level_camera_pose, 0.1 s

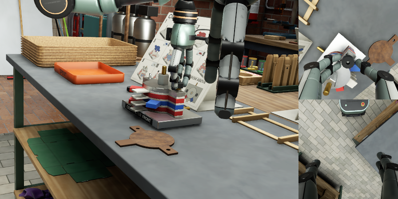R 88 87 400, 0 100 0, 15 0 99, 126, tips 0 -75 146, 12 74 147, -12 74 147. L 91 202 926, 0 100 0, -38 0 -93, 32, tips 0 25 145, 12 -24 146, -12 -24 147. Base. Camera 317, 2 27 96, 100 -9 0
R522522350500600500515500599126t500500500i500500500m500500500 L523551481500600500462500407032t500500500i500500500m500500500 B500500500

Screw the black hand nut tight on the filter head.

L523551481500600500512500401032i500501500
